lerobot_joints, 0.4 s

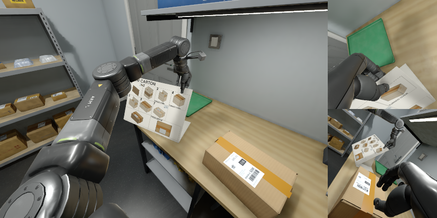R joints 50 72 -38 117 126 -51 -46, 403 -181 227, 15 48 -87, 25 83 50, 23, tips 15 28 124, 23 65 125, 6 65 125, -10 40 66, -22 39 60. L joints 109 42 -95 57 91 -85 19, 598 354 250, -34 -3 -94, -94 -7 34, 0, tips 15 -40 124, 21 -52 126, 3 -52 124, -13 -51 121, -28 -52 110. Torso joints 279. Base. Head 39 34. Camera 87 56 564, 61 52 -59, 63 -78 -3
{"right_j1.pos": 49.6, "right_j2.pos": 72.1, "right_j3.pos": -38.0, "right_j4.pos": 116.8, "right_j5.pos": 126.5, "right_j6.pos": -50.5, "right_j7.pos": -46.2, "right_grip.pos": 23, "right_thumb_x.pos": 14.8, "right_thumb_y.pos": 27.9, "right_thumb_z.pos": 123.9, "right_index_x.pos": 23.5, "right_index_y.pos": 65.5, "right_index_z.pos": 125.2, "right_middle_x.pos": 6.1, "right_middle_y.pos": 65.4, "right_middle_z.pos": 125.4, "right_ring_x.pos": -10.2, "right_ring_y.pos": 40.1, "right_ring_z.pos": 65.8, "right_little_x.pos": -21.8, "right_little_y.pos": 38.6, "right_little_z.pos": 59.6, "left_j1.pos": 109.0, "left_j2.pos": 41.7, "left_j3.pos": -94.9, "left_j4.pos": 56.9, "left_j5.pos": 91.4, "left_j6.pos": -85.2, "left_j7.pos": 19.2, "left_grip.pos": 0, "left_thumb_x.pos": 15.3, "left_thumb_y.pos": -40.3, "left_thumb_z.pos": 124.2, "left_index_x.pos": 21.4, "left_index_y.pos": -52.1, "left_index_z.pos": 125.7, "left_middle_x.pos": 3.0, "left_middle_y.pos": -52.0, "left_middle_z.pos": 124.2, "left_ring_x.pos": -13.2, "left_ring_y.pos": -51.4, "left_ring_z.pos": 121.3, "left_little_x.pos": -28.3, "left_little_y.pos": -51.8, "left_little_z.pos": 109.6, "t1.pos": 278.9, "forward.pos": 0.0, "left.pos": 0.0, "turn_left.pos": 0.0, "pan.pos": 39.1, "tilt.pos": 34.1}

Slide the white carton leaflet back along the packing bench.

{"right_j1.pos": 49.7, "right_j2.pos": 72.1, "right_j3.pos": -37.9, "right_j4.pos": 116.8, "right_j5.pos": 126.5, "right_j6.pos": -50.6, "right_j7.pos": -46.1, "right_grip.pos": 24, "right_thumb_x.pos": 15.1, "right_thumb_y.pos": 27.3, "right_thumb_z.pos": 123.9, "right_index_x.pos": 23.5, "right_index_y.pos": 65.4, "right_index_z.pos": 125.3, "right_middle_x.pos": 6.2, "right_middle_y.pos": 65.5, "right_middle_z.pos": 125.0, "right_ring_x.pos": -10.2, "right_ring_y.pos": 40.0, "right_ring_z.pos": 65.8, "right_little_x.pos": -21.3, "right_little_y.pos": 39.1, "right_little_z.pos": 59.2, "left_j1.pos": 110.3, "left_j2.pos": 40.0, "left_j3.pos": -96.0, "left_j4.pos": 66.5, "left_j5.pos": 92.9, "left_j6.pos": -84.8, "left_j7.pos": 25.6, "left_grip.pos": 0, "left_thumb_x.pos": 20.5, "left_thumb_y.pos": -78.8, "left_thumb_z.pos": 102.3, "left_index_x.pos": 18.7, "left_index_y.pos": -29.8, "left_index_z.pos": 114.5, "left_middle_x.pos": 5.0, "left_middle_y.pos": -45.0, "left_middle_z.pos": 120.2, "left_ring_x.pos": -12.0, "left_ring_y.pos": -45.8, "left_ring_z.pos": 118.6, "left_little_x.pos": -24.6, "left_little_y.pos": -48.9, "left_little_z.pos": 107.5, "t1.pos": 278.3, "forward.pos": 0.0, "left.pos": -0.1, "turn_left.pos": 0.0, "pan.pos": 38.9, "tilt.pos": 34.1}
